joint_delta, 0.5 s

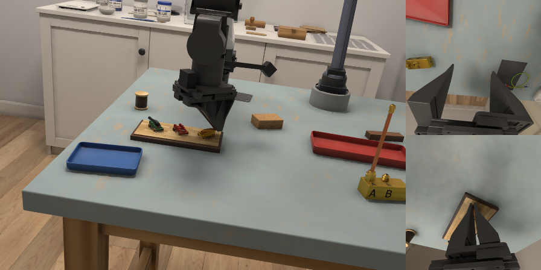R joints 7 17 106 57 90 50, 364 -231 32, 1 0 -100, 69 72 1, 5. L joints 11 27 73 83 89 14, 389 223 112, -6 0 -100, -5 100 0, 75. Camera 1085 -122 325, -90 -17 -40, -23 97 11

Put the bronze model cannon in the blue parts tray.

R500495458563501498495
